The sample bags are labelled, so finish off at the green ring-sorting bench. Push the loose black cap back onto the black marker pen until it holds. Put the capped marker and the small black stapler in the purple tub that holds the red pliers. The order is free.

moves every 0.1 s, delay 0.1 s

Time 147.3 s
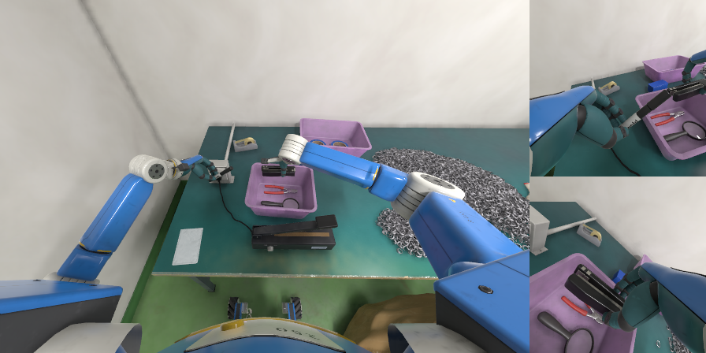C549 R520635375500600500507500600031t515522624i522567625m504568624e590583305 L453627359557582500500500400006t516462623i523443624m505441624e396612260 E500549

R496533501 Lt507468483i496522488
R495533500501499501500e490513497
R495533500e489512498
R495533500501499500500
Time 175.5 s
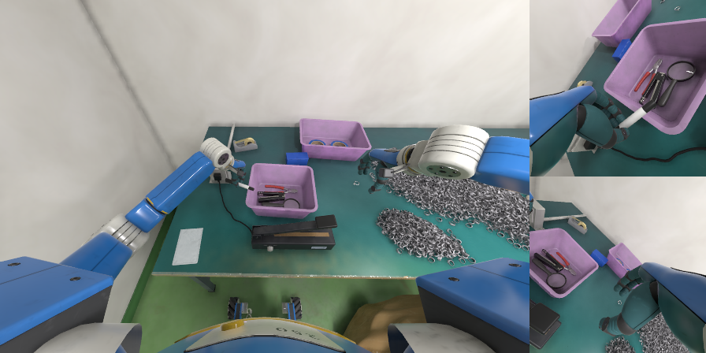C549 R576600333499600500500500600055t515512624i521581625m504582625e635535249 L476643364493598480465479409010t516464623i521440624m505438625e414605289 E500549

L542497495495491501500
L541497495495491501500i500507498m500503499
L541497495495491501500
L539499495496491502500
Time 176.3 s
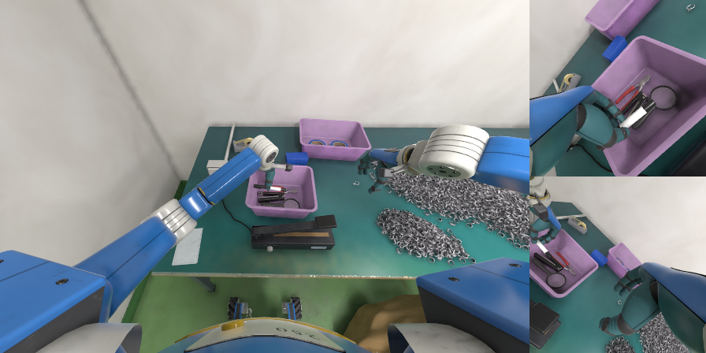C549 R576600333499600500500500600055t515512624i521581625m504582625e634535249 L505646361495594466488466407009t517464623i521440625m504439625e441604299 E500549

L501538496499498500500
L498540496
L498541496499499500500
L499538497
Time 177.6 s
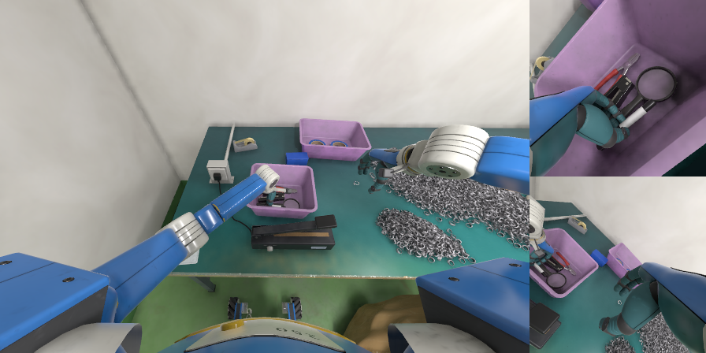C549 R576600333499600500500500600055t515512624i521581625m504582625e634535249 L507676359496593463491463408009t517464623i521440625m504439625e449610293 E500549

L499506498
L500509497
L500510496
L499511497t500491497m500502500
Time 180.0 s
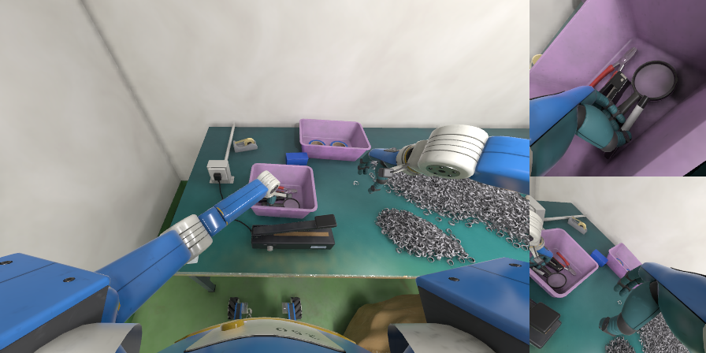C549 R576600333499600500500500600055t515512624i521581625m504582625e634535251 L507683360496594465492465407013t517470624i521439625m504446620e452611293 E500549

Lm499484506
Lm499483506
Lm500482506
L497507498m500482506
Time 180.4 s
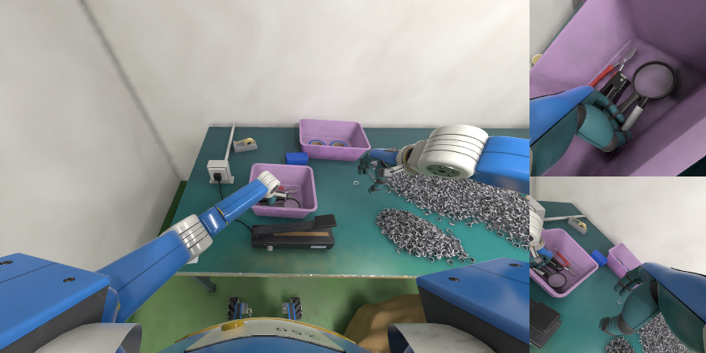C549 R576600333499600500500500600055t515512624i521581625m504582625e634535251 L508682360496594465492465407014t517470624i521438624m504444621e452611294 E500549

L497505499m500481506
L497502499m500481507
L497499500m499481506
L498495501m499483505e496497505
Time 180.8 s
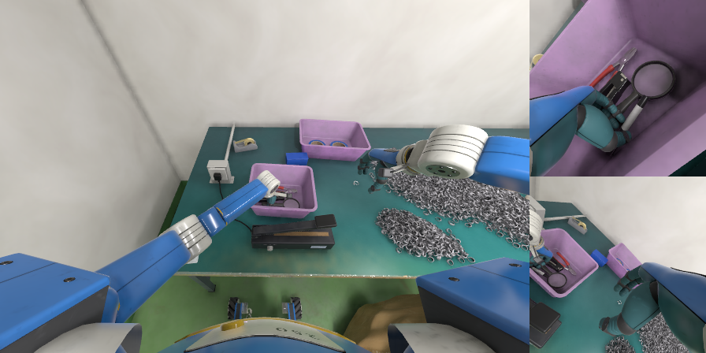C549 R576600333499600500500500600055t515512624i521581625m504582625e634535251 L507682359496593465492464407017t517470624i521438624m504439624e452611293 E500549

L498490502e495496506
L498483502m500492502e495495505
L498477502m500499500
L499474501t499501500i500499500m500508498
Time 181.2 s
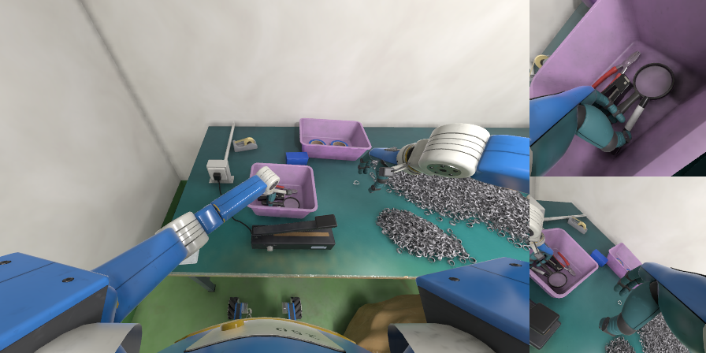C549 R576599333499600500500500600055t515512624i521581625m504582625e634535249 L507677359496593463492463407024t517470624i521438624m504424628e449610293 E500549

L499475501t499501501i500498501m500510498
L499482501t499502501i500497501
hold
hold
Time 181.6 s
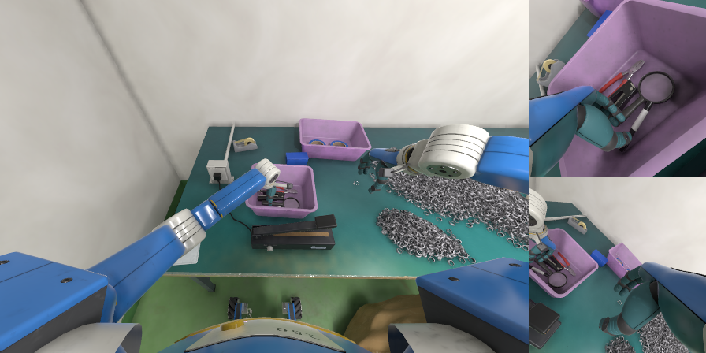C549 R576599333499600500500500600055t515512624i521581625m504582625e634535249 L507669360497593463492463407022t516472624i521436625m504434626e447608295 E500549

Li500499500
hold
L499496499t499504500i500495500m500496500
L499490500i500496500
L498482502502500499500t500507500i500493500m500493500
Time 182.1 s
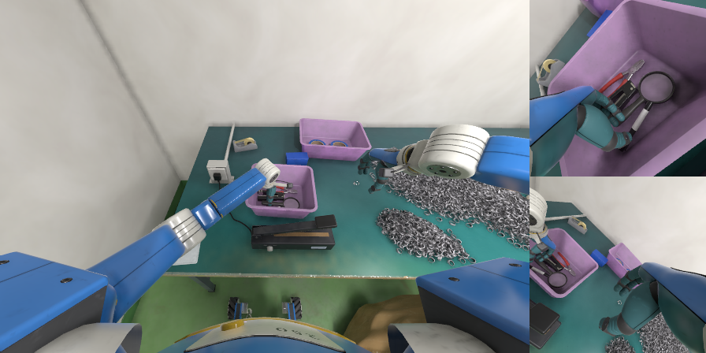C549 R576600333499600500500500600055t515512624i521581625m504582625e634535249 L507669360496593463492463408024t515473625i521434625m504434625e447608295 E500549

L498474503t500505500
L497468504503500500500t500507500i500493500m500492500
L497463505503500500500i500495500
L494463505504500500500t500508500i500492500m500493500
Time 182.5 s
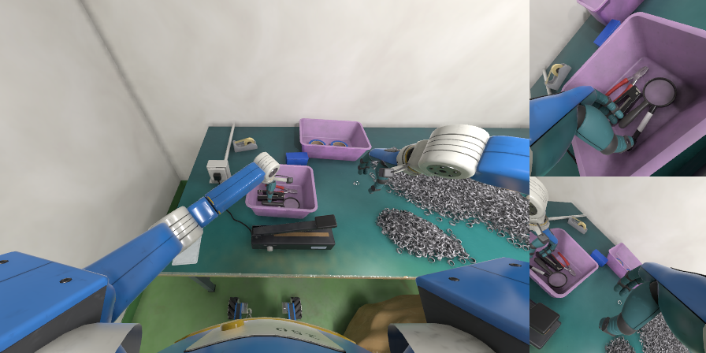C549 R576600333499600500500500600055t515512624i521581625m504582625e634535249 L506660361497594465492465407039t515480625i521426625m504426625e445607296 E500549

L490464505504500499500
L483468504504499500500t500507500i500493500m500494500
L477472503503499500500i500496500
L471476502504499500500
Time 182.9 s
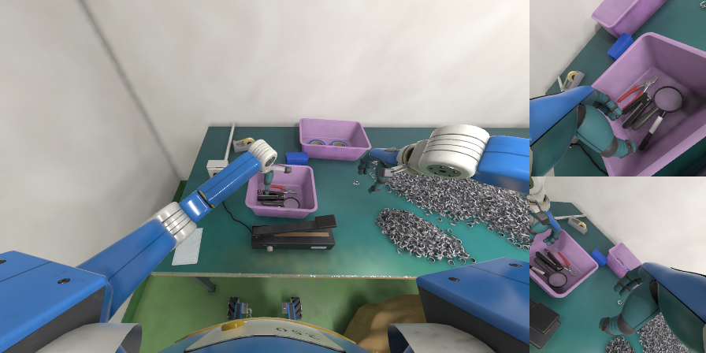C549 R576600333499600500500500600055t515512624i521581625m504582625e634535249 L503647364498596471492471405054t515488625i521418625m504419626e440605298 E500549

L467478502504499499500
L467479502504499499500
L469481501503499500500
L474483501503499500500e480495499
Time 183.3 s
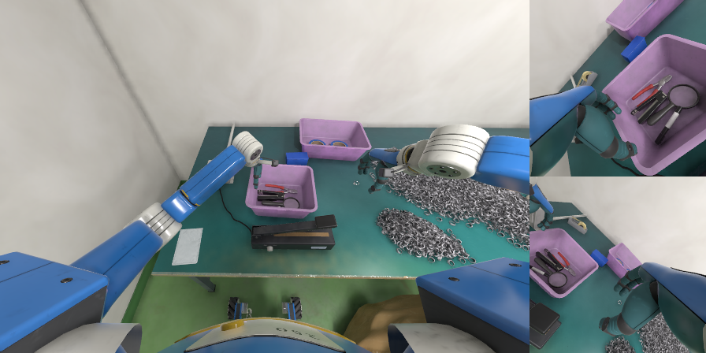C549 R576600333499600500500500600055t515512624i521581625m504582625e634535249 L491638365499597476493476403059t515490625i521416625m504416625e431605297 E500549

L480487501502499500500
L487491501502499500500
hold
L498498499
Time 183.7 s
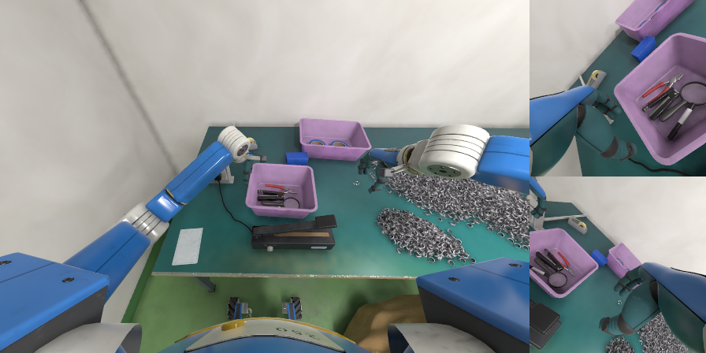C549 R576600333499600500500500600055t515512624i521581625m504582625e634535249 L483633366499598479495479402059t515490625i521416625m504416625e424603296 E500549

hold
hold
Rt500495500i500505500m500505500 L496496495t500505500i500495500m501495500
Rt500494500i500506500m500506500 L491493490501500500500t500506500i500494500m501494500
Rt500490500i500509500m500509500 L485490484503499500500t500509500i500492500m500491500
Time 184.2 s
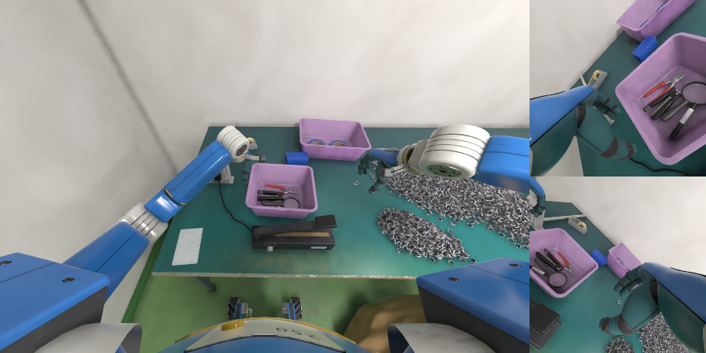C549 R576600333499600500500500600056t515512624i521582625m504583625e634535249 L483633366499598480495480402061t515491625i521415626m504415626e424603296 E500549

Rt500495500i500504500m500504500 L482487480504499500500t500506500m500495500
Rt500490500i500509500m500509500 L479484476504499500500t500508500i500492500m500492500
Rt500495500i500505500m500505500 L476482475504499500500t500506500m500494500
Rt500489500i500508501m500511500 L475482474504499500500t500509500i500491500m500491500
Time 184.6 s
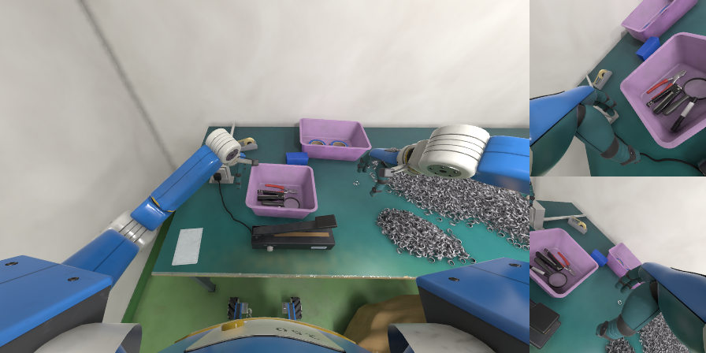C549 R576600333499600500500500600074t515502624i521591626m504591625e634535249 L477629359499599484496484401079t515500625i521406626m504406626e417605291 E500549

Rt500495500i500505500m500505500 L475482474504499500500
Rt500491498i500509498m500510500 L476482474504499500500t501507499i500494499m500492500
Ri500506498 L475482474504499500500
Rt500495499 L475482474505499500500i500498499
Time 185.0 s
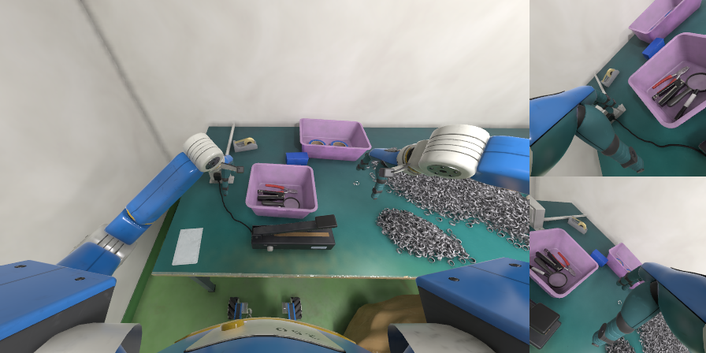C549 R576600333499600500500500600092t515493624i521599626m504601625e635535249 L467622350499600491497490400096t515510624i521396625m504397626e407606283 E500549

L475483474505499500500
L476484475504499500500
L479485478503499500500
L484488482502499500500
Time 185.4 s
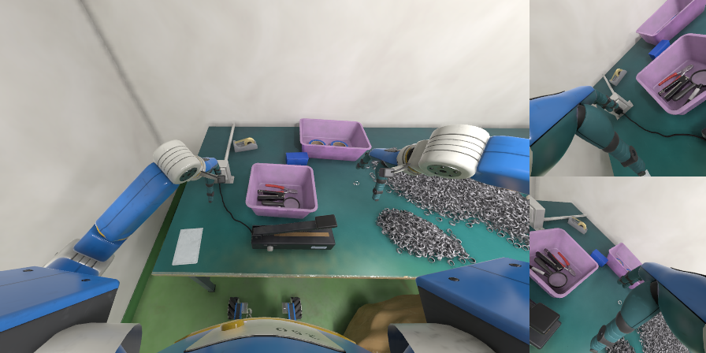C549 R576600333499600500500500600096t515487623i521604625m504606625e635535249 L458616340500600497499497400096t516512623i521398625m504394626e398606274 E500549

L488491487502499500500
L493495492
hold
hold
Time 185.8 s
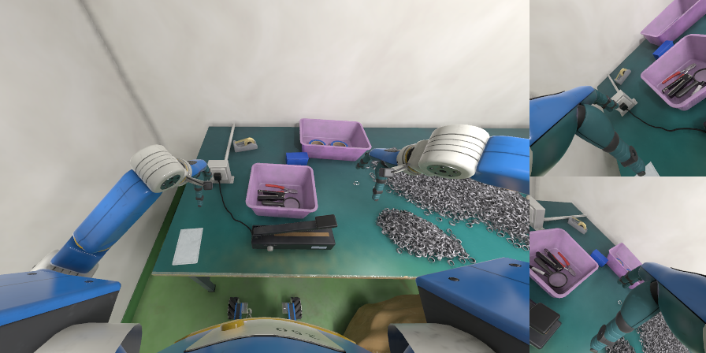C549 R576600333499600500500500600096t515488623i521604625m504606625e635535250 L453612335500600500500500400096t516512623i521399626m504394626e394606269 E500549

hold
hold
hold
hold
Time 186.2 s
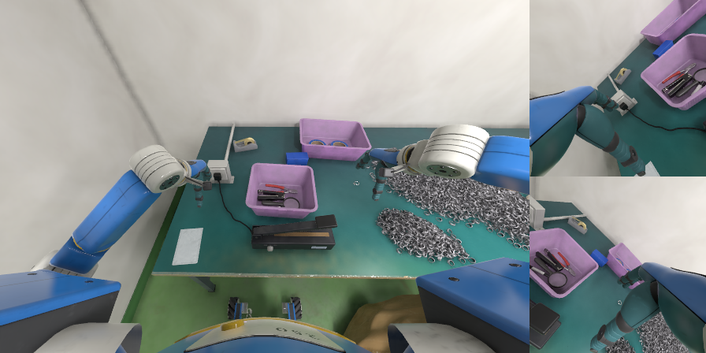C549 R576600333499600500500500600096t515488623i521604625m504606625e635535249 L453612335500600500500500400096t516512623i521399626m504394626e394605269 E500549

hold
hold
hold
hold
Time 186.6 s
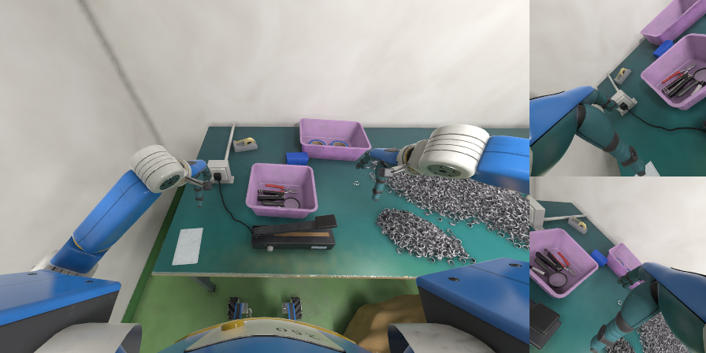C549 R576600333499600500500500600096t515488623i521604625m504606625e635535249 L453612335500600500500500400096t516512623i521399626m504394626e394605269 E500549

done
